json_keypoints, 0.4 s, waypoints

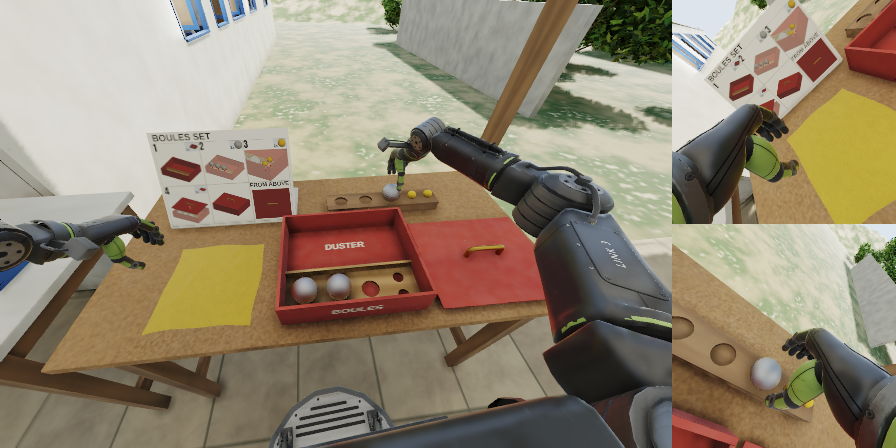R 692 -307 126, 0 -1 -100, 100 -5 0, 77, tips 15 1 125, 21 93 126, 4 93 126, -13 93 122, -28 95 107. L 468 357 154, 10 -5 -99, -95 28 -11, 46, tips 15 -17 124, 21 -77 126, 4 -77 125, -12 -78 122, -28 -80 109. Base. Head -9 46. Camera 102 -12 561, 68 -11 -72, -16 -99 0
{"right": {"points": [692.3, -305.1, 245.9, 644.2, -304.1, 125.8, 740.6, -309.3, 126.0], "thumb": [14.8, 1.0, 124.6], "index": [20.9, 92.5, 125.6], "middle": [4.0, 92.5, 125.6], "ring": [-12.8, 93.1, 121.8], "little": [-28.2, 94.7, 107.2]}, "left": {"points": [456.1, 362.6, 273.3, 437.0, 365.9, 150.4, 499.5, 347.8, 157.6], "thumb": [15.1, -16.7, 124.3], "index": [20.9, -77.2, 125.7], "middle": [4.1, -77.2, 125.3], "ring": [-12.4, -78.1, 121.7], "little": [-27.5, -79.8, 109.5]}, "base": [0.0, 0.0, 0.000], "head": [-0.158, 0.804]}

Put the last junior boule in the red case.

{"right": {"points": [697.1, -302.3, 180.7, 649.0, -301.4, 60.6, 745.4, -306.6, 60.8], "thumb": [15.0, 0.8, 124.7], "index": [20.9, 92.7, 125.6], "middle": [4.1, 91.9, 125.9], "ring": [-12.8, 93.2, 121.8], "little": [-28.1, 94.8, 107.3]}, "left": {"points": [456.2, 362.7, 273.1, 437.1, 365.8, 150.2, 499.5, 347.8, 157.4], "thumb": [15.3, -16.8, 124.5], "index": [20.9, -77.4, 125.7], "middle": [4.1, -77.1, 125.4], "ring": [-12.4, -78.0, 121.7], "little": [-27.5, -79.6, 109.5]}}
